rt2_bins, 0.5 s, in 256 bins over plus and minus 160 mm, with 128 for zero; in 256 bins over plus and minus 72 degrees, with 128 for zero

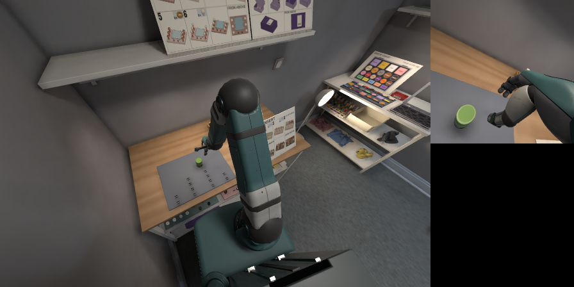R 544 70 129, 2 16 -99, 99 -12 0, 51, tips 15 14 124, 24 80 126, 6 80 126. Base. Head -16 51. Camera 13 152 859, 60 -17 -78, -27 -96 0

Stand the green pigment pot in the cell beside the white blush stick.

0 107 160 109 127 128 139 119 128 128 128 128 128 128 128 128 128 128 128 128 128 128
